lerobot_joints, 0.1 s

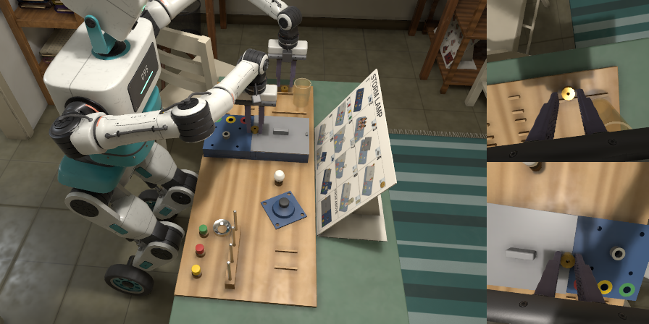R joints 104 -2 -102 76 -73 82 -19, 443 74 75, 0 0 -100, -100 -8 0, 25. L joints 114 51 -123 87 106 -77 125, 507 344 51, 0 1 -100, 100 9 0, 34. Torso joints 255. Base. Camera 604 -866 1049, -13 63 -77, 98 19 -2
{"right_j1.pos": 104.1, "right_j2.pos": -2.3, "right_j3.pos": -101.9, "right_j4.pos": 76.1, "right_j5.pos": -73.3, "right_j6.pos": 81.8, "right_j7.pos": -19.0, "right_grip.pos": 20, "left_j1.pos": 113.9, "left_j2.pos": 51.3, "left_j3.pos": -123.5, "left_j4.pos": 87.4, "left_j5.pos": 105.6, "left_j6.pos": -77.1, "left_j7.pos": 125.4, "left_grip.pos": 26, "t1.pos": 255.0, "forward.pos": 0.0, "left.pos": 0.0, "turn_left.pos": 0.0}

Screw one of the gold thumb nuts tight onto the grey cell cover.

{"right_j1.pos": 105.4, "right_j2.pos": -3.0, "right_j3.pos": -103.7, "right_j4.pos": 75.3, "right_j5.pos": -71.3, "right_j6.pos": 80.7, "right_j7.pos": 8.6, "right_grip.pos": 14, "left_j1.pos": 113.8, "left_j2.pos": 51.3, "left_j3.pos": -123.5, "left_j4.pos": 87.3, "left_j5.pos": 105.6, "left_j6.pos": -77.0, "left_j7.pos": 125.3, "left_grip.pos": 26, "t1.pos": 255.0, "forward.pos": 0.0, "left.pos": 0.0, "turn_left.pos": 0.0}
